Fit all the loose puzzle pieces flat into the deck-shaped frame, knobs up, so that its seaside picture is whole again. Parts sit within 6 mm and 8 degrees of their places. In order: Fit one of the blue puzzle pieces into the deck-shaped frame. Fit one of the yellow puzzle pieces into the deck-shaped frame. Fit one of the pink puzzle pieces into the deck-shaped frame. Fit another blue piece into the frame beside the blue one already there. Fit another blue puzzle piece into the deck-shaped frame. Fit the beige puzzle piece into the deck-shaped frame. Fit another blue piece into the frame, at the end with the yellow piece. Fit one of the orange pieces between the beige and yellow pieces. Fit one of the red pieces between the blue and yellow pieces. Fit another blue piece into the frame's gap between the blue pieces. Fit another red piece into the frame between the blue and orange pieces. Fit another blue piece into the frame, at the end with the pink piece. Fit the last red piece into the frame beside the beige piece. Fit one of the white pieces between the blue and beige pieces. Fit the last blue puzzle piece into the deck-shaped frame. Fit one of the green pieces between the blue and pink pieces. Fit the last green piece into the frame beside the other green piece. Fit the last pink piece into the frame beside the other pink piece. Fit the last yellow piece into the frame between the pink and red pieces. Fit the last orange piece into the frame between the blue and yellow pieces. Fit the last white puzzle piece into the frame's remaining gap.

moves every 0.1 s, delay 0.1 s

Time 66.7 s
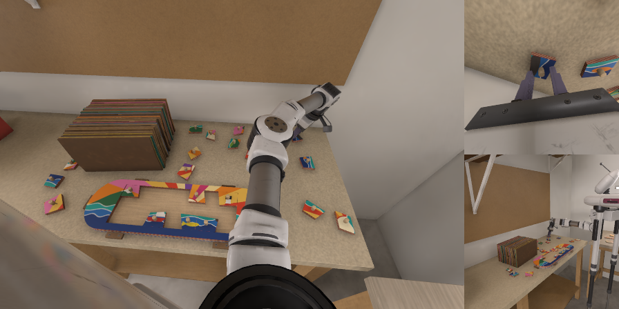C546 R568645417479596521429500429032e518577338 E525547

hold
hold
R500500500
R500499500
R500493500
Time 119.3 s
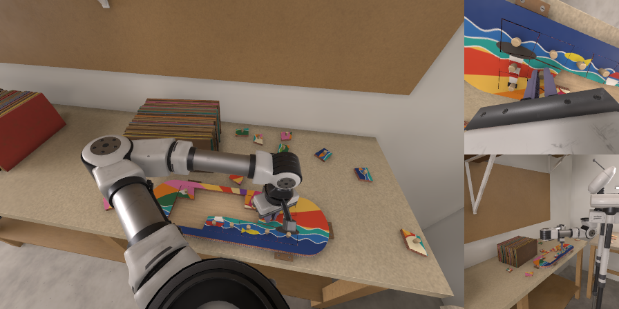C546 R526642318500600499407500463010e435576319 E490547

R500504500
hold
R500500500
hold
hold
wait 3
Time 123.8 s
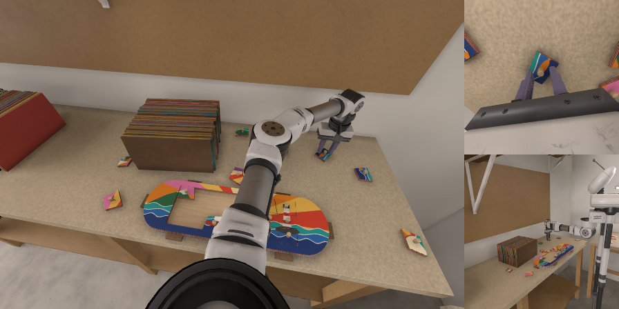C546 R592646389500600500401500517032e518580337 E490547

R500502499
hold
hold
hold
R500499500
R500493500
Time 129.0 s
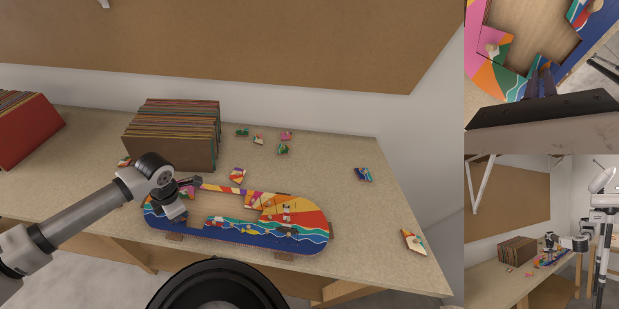C546 R455643320501600500560500420010e403574246 E490547

hold
hold
hold
hold
hold
R500500500500500500514
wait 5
R500497500500500500508
R502492499
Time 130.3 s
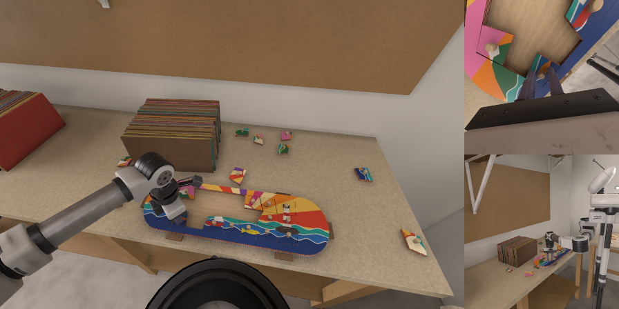C546 R455643320501600500560500420024e403574246 E490547

R509486499
R521483500500501500500
R536484502500502500500
R552489504500502500500
R563494510500503500500
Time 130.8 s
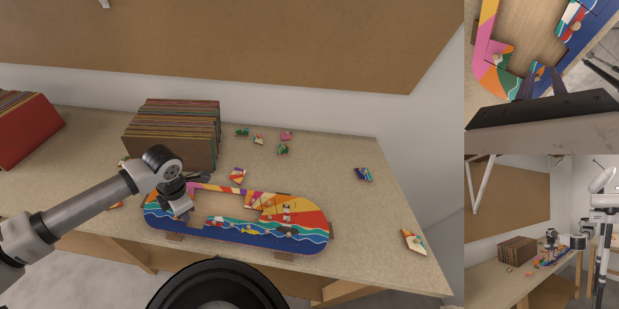C546 R466635320501600500558500419032e403570257 E490547

R566498519500503500500
R560500531500503500500e525502584
R551501543500503500500e529505576
R540500554500503499500
R528500563500503499500
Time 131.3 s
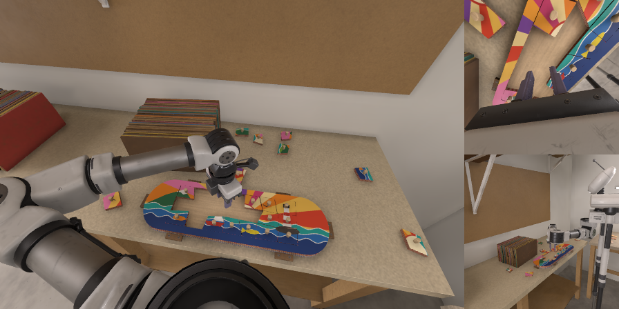C546 R493634332500600500555500416032e413569290 E490547

R517503564501503499500
R509507557501503500500
R503510543
R500511526
R498509512
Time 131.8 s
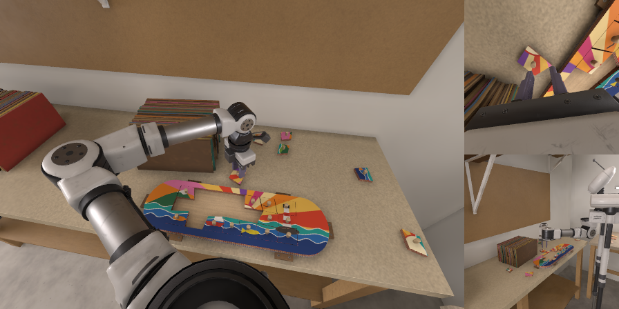C546 R503637360500600499551499414032e427571311 E490547

R498505505
hold
hold
hold
R500502499
R501505499
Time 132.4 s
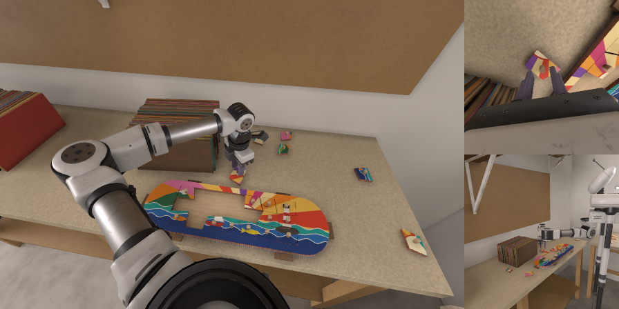C546 R503640363500600500551500414032e427573312 E490547

R501510500
R500513500
R500511500
R500508500500500500468
hold
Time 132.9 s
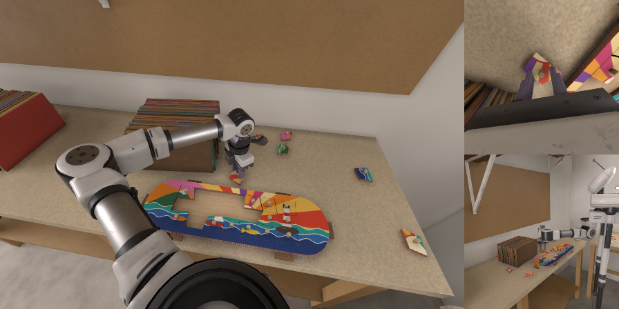C546 R503644363500600500551500414032e428575312 E490547

hold
hold
hold
hold
R500499500
R500494500
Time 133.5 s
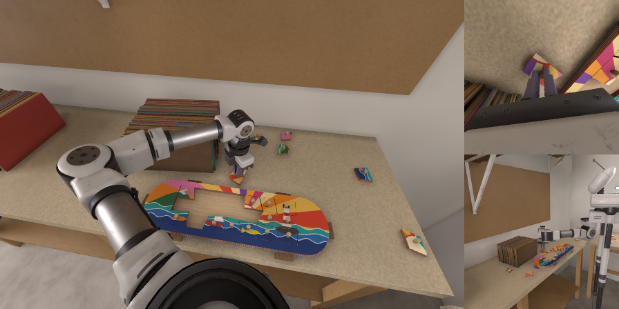C546 R503645363500600500551500414010e428575312 E490547

R500487500500501500500
R500478498500503500500
R499472495500506500500
R498472489500514500500
R497479482500523500500
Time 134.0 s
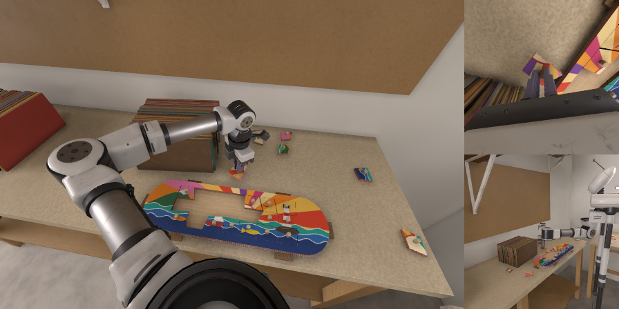C546 R503636362500600500545500411010e427571311 E490547

R497488475499533500500e490499488
R496496470499539500500
R496500467499542500500
R496500467500542501500
R496501468500541501500
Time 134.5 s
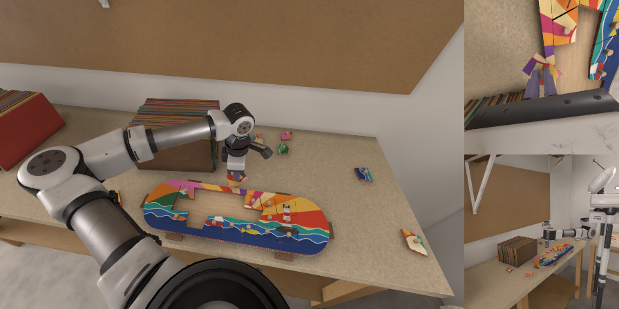C546 R501631346500600500476500403010e420570303 E490547

R496504470499539500500
R497510476499532500500
R498514482499524500500
R499515490500514500500
R499513495500506500500
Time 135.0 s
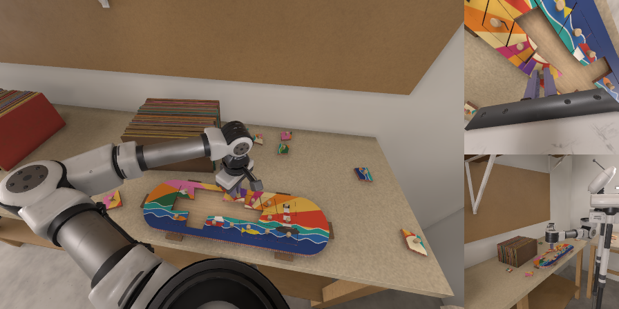C546 R499636335500600500432500427010e416572297 E490547

R500508499
hold
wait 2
R500500500
R500501500
R500503500500499500500
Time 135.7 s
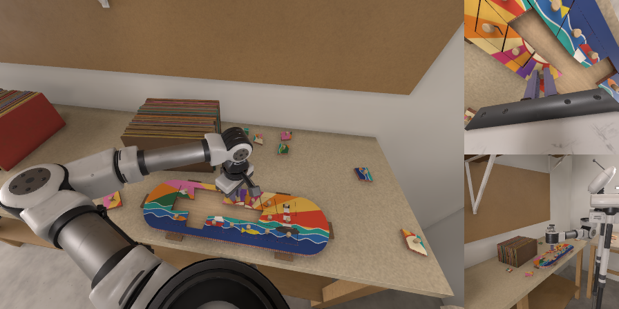C546 R499638335500600500431500428010e416573297 E490547

R500504500
R500504500
R500504500
R500505500
R501505501
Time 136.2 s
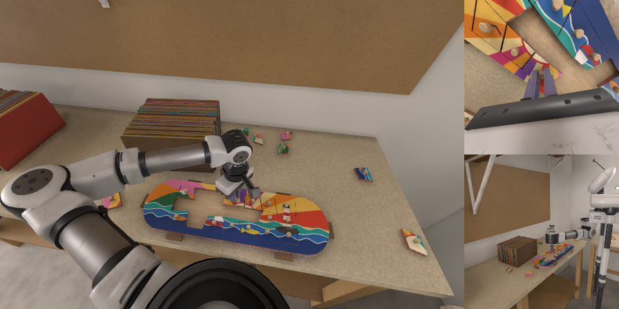C546 R499640335500600500432500427010e416574298 E490547

R502504501
R502504501
R501505501
R500504500
R500500500
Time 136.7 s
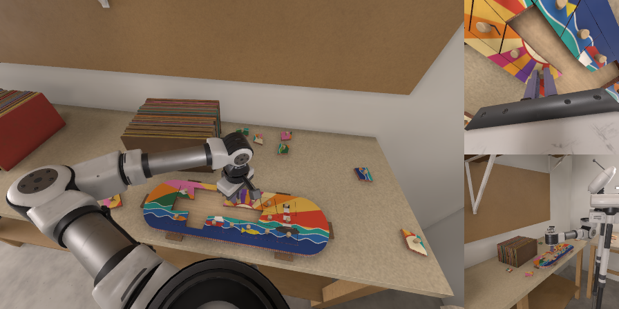C546 R500642335500600500432500427010e417575298 E490547

hold
hold
hold
hold
hold
R500500500500500500514
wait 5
R500500500500500500508
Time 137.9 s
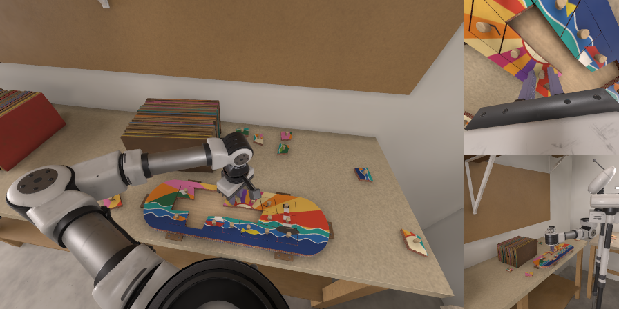C546 R500642335500600500432500427024e417575298 E490547

R500495500
R501489500
R508482498
R518478496
R534480492500501500500
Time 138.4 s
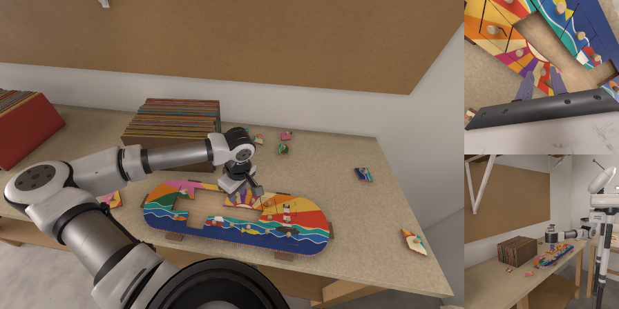C546 R502637335500600500432500427032e417573299 E490547

R550487489500502500500
R562494486
R567498485500502500500
R569499484
R570500484500502499500e568503544
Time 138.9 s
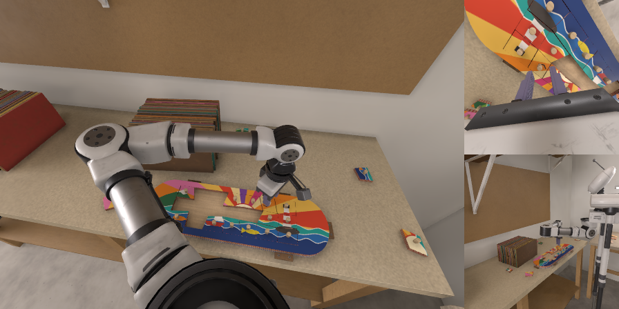C546 R530632328500600500430500429032e436569320 E490547

R571500484500502499500
R571500484500502499500
R570500484500502499500
R570500484500502499500
R570500484500502499500
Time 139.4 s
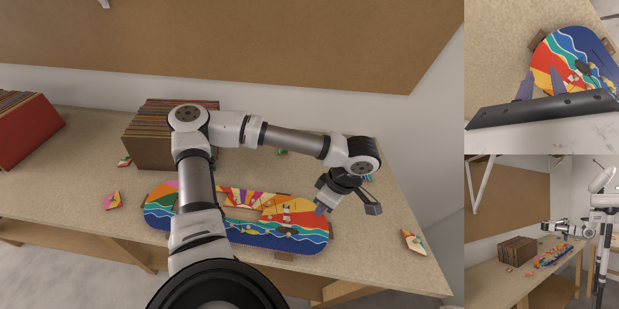C546 R569633319500600500427500431032e481569339 E490547

R571500485500502499500
R571500485500502499500
R570500485500502499500
R569501485500502499500
R567502485500502499500
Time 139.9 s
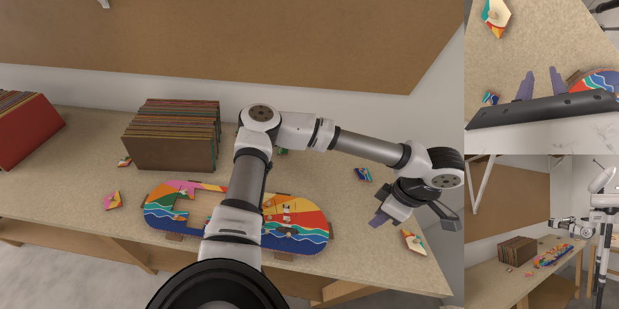C546 R602633311500600499425499434032e511570338 E490547

R558507488
R545513491
R527516496500501499500
R513516499
R504510501
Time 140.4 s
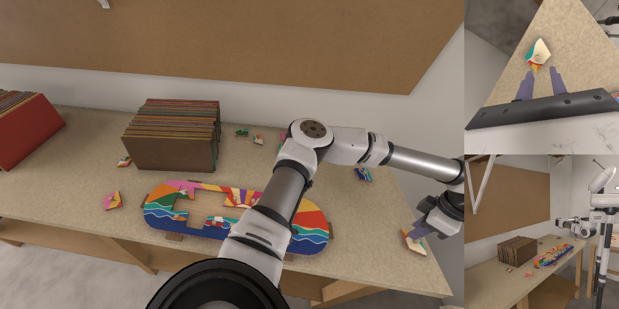C546 R625639305500600499424499435032e537574329 E490547

R501505500
R500501500
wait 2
R501501499
R503503496
R505507493
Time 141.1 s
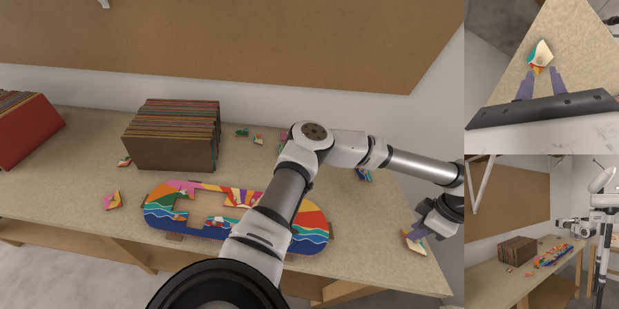C546 R626640305500600499424500435032e538575329 E490547

R507511491
R506512493e508510496
R504510495500500500468
R502506498
hold
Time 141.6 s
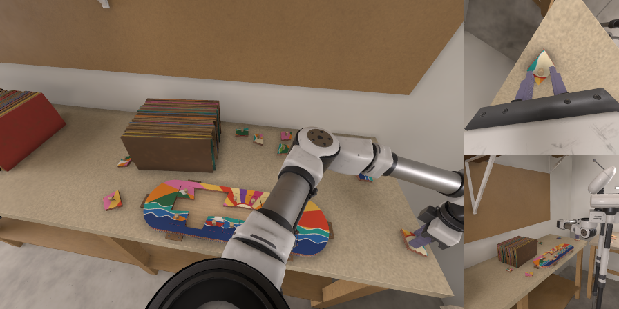C546 R628645302500600499424500435032e540577327 E490547

hold
R500500500
hold
hold
R500495500
R500489500
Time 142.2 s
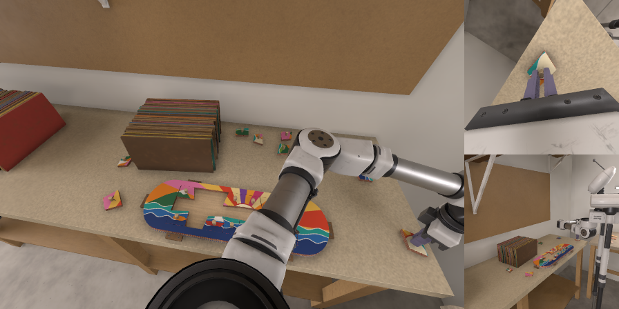C546 R628645302500600499424500435010e541577327 E490547

R496479501500502500500
R491472501501504500500
R479471504501508500500
R464477506500513501500
R449487509499519501500
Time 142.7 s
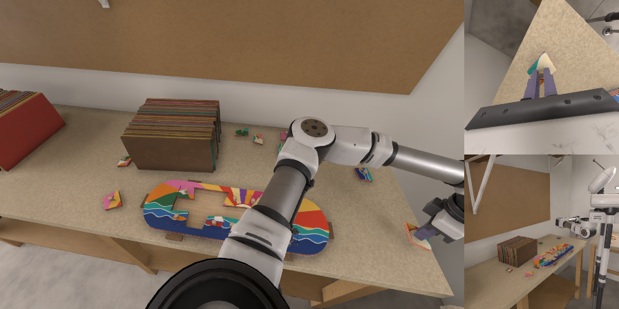C546 R620633303501600500417500444010e533571331 E490547

R438495511500523501500
R433499511500526501500
R431500511500527501500
R431500511500526501500
R431501512500526501500e431504505
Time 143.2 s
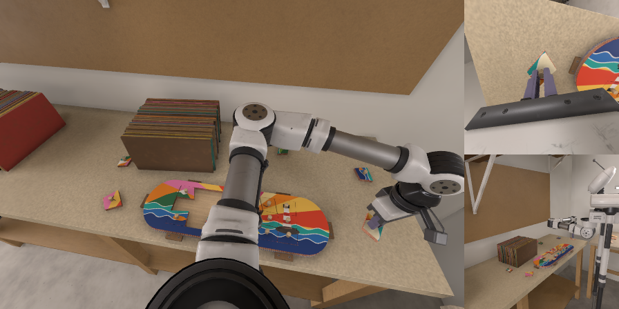C546 R591631308501600500402501481010e508569339 E490547

R431501512500526501500
R431501512499527501500
R431500512499527501500
R431500511500526501500
R431500511500526501500
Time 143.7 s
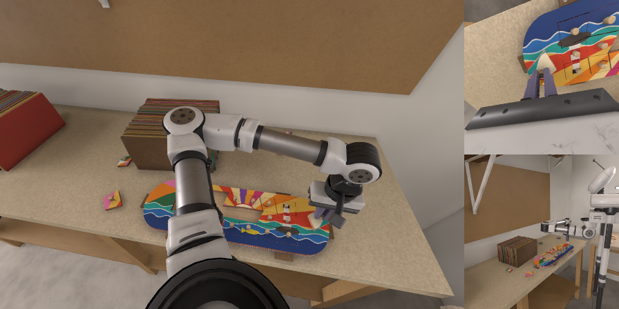C546 R552631315501600500405501531010e463571335 E490547

R431501512500526501500
R432502512500526501500
R434503511500525501500e435509451
R444507509500522501500
R457513507500517501500
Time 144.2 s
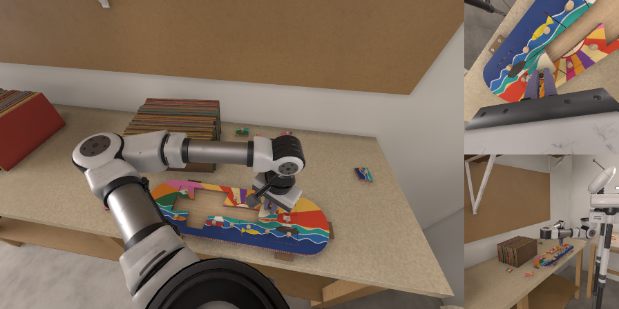C546 R519632321500600500427500569010e428574313 E490547

R473516505500511501500
R487514503
R496509501
R499504501500500500500
hold
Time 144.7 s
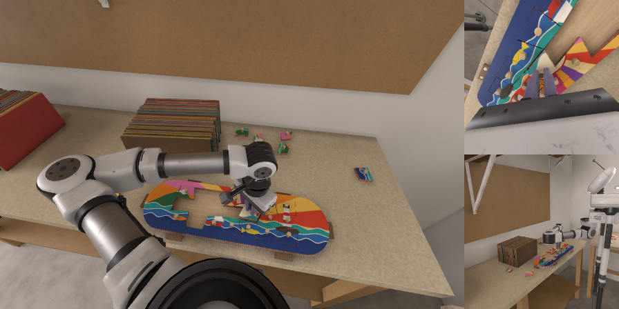C546 R512638322500600500434500575010e422577306 E490547

R500500500
hold
R501501499
R501502499500501500500
R501503499
R501504500
R500505500
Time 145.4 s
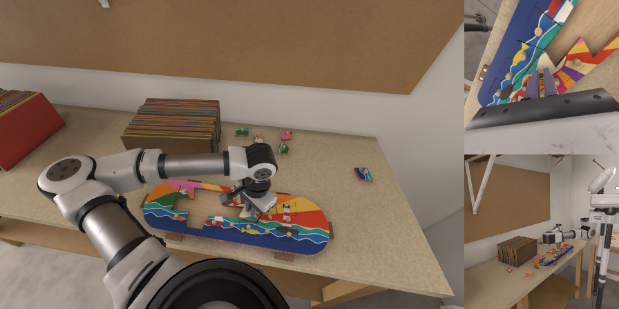C546 R512639322500600500435500576010e422578306 E490547

R500505500
R500505500
R501505500
R500504500
R500504500
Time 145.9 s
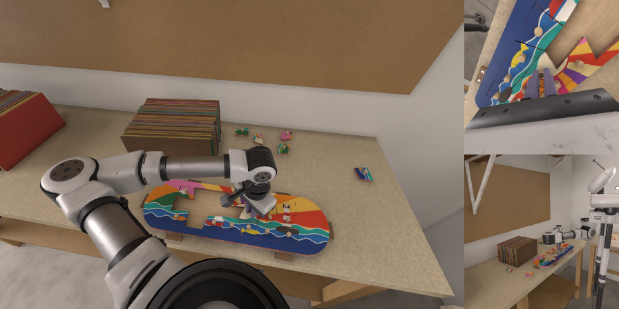C546 R512641322500600500435500576010e423579307 E490547

R500504500
R500500500
hold
hold
hold
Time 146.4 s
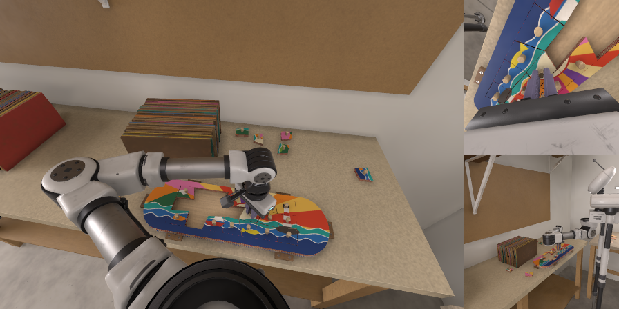C546 R512642322500600500435500576010e423579306 E490547

hold
hold
R500500500500500500514
hold
hold
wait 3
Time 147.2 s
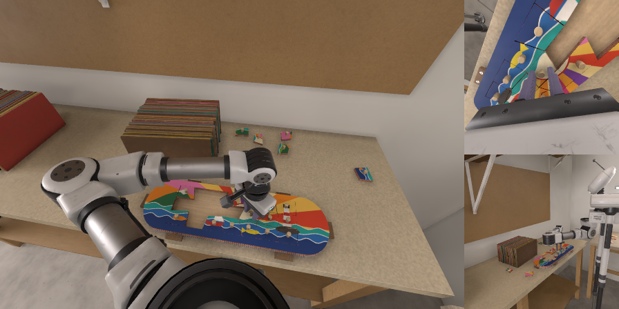C546 R512642322500600500435500576024e423579306 E490547

R500500500499500500508
R500496500
R501490500
R506483502
R514479506
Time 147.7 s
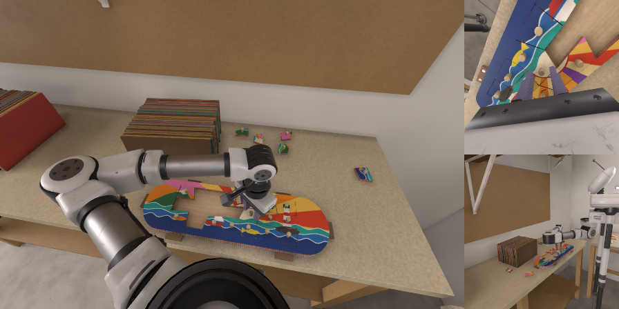C546 R513638322500600499435500576032e423577307 E490547

R527481512
R541486517
R553492521
R560497523501500500500
R562499524e560500538
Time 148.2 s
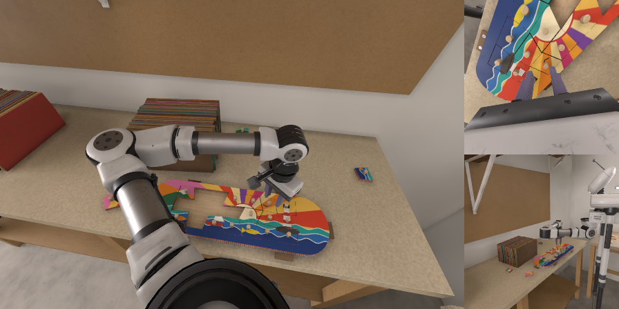C546 R534632331499600499435500576032e444573326 E490547

R562500525e560504532
R562500526e560502526
R563500526e561499521
R563501525
R563500525
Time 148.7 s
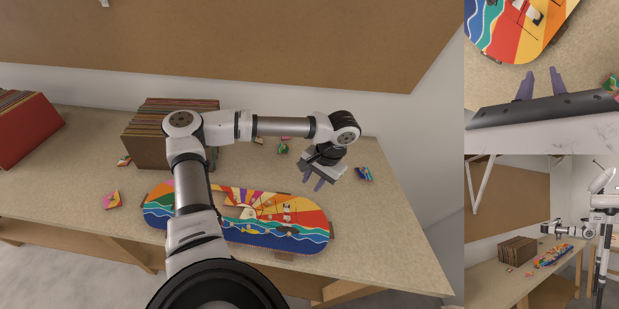C546 R567631343499600499435500576032e476573339 E490547

R562501526
R562500526500500499500
R562500526
R562501526
R561502526
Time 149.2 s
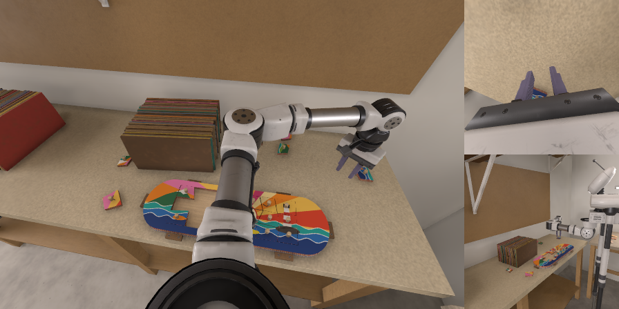C546 R595632354499600499435500576032e503573340 E490547

R559503525
R551508522
R539514517
R524517512501500499500
R512516507
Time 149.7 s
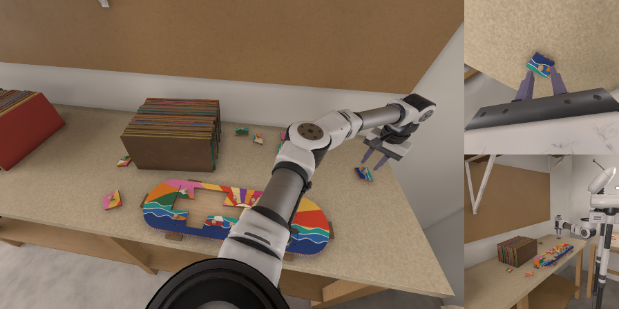C546 R622636364499600499435500576032e539576328 E490547

R503511505
hold
R499502501
hold
hold
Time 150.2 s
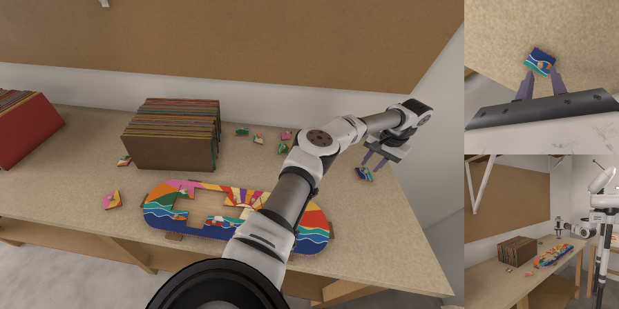C546 R623639365500600499435500576032e541577327 E490547

hold
R499502500
R497505498
R496510497
R496513497
R497512498
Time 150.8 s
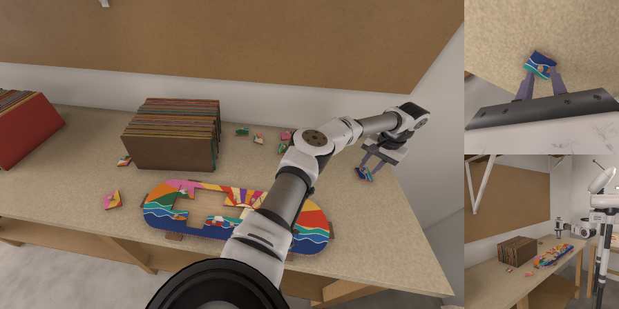C546 R621643364500600500435500576032e538579329 E490547

R498509499500500500468
R499505499
hold
hold
hold
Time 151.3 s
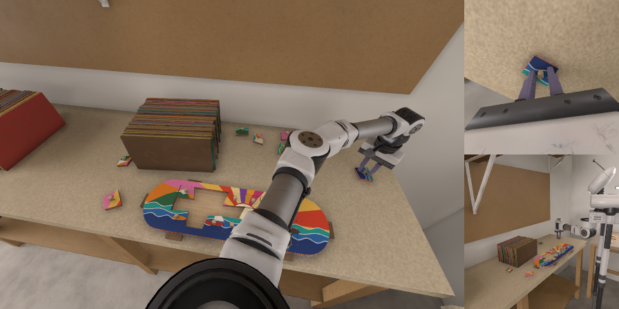C546 R621645364500600500435500576011e537580329 E490547

hold
R500499500
R500493500
R499485500
R494475498500499500500
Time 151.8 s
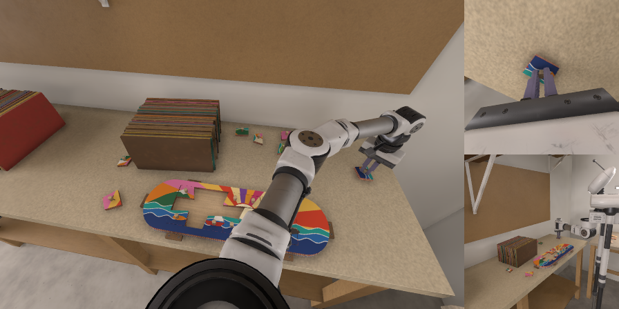C546 R621643364500600500435500576010e537579329 E490547

R486470496500496500500
R470473492500492500500
R456480487500488500500
R441490482500485500500e433496522
R433496480499482501500
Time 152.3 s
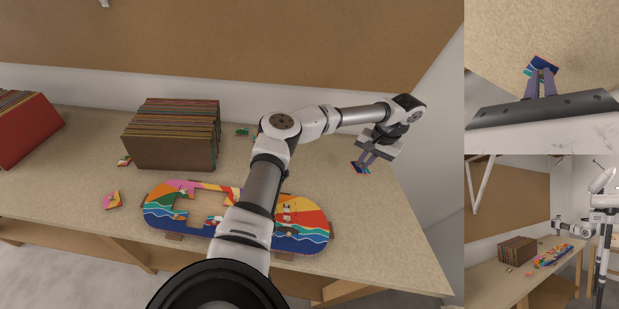C546 R607631360500600501426500567010e522573336 E490547

R429500479499481501500
R428501478499481501500
R428500478499481500500
R429500478499480500500
R429501478499480500500
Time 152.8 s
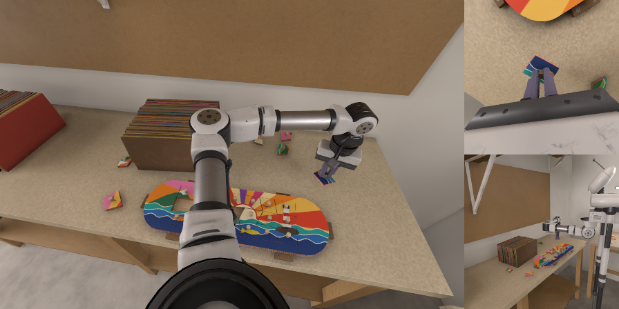C546 R568632348501600500407500536010e477573339 E490547

R429501478499481501500
R428500478499481501500
R428500478499481501500e431501466
R428500478499480501500e432502459
R429500479499480501500e434502452
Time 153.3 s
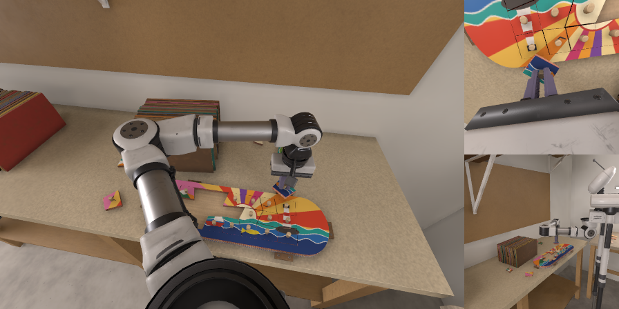C546 R535631338500600500400500506010e448572328 E490547

R429499479500481500500e437501443
R429501478500481500500
R429501478499481500500
R429500479499480501500
R430501479499481501500
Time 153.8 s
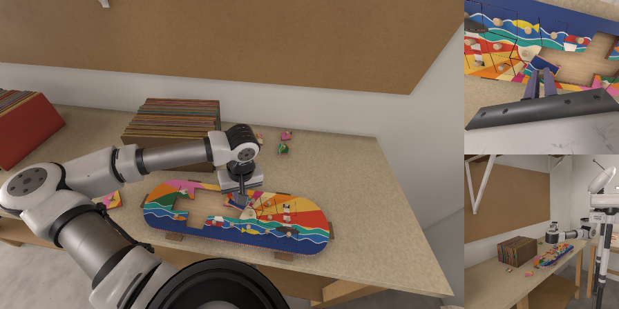C546 R495631327501600500405500469010e412573289 E490547

R433503480500482501500
R445509484500485500500
R459514488500488500500
R475516493499493500500e496511470
R488514497e498510487
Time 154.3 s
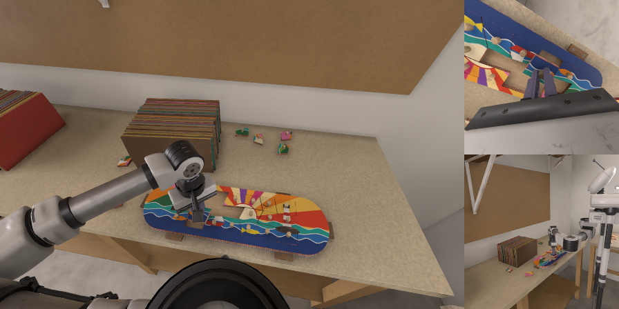C546 R471635320501600500415501448010e403575260 E490547

R496508499
hold
hold
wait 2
R501501501500499500500
R501503501
